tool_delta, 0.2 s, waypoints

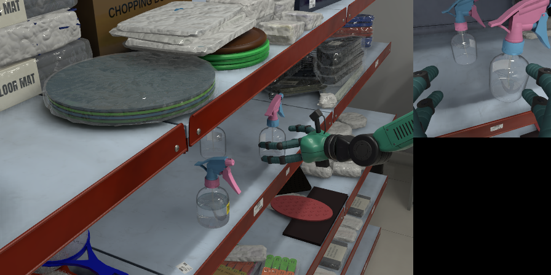R 169 588 1141, -70 25 67, 69 0 72, 108, tips 18 -62 147, 18 62 147, -18 62 146, -18 -62 146. Camera 666, -2 44 90, 100 3 0

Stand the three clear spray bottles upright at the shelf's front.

R504480504492499501501t500500500i500500500m500500500r500500500
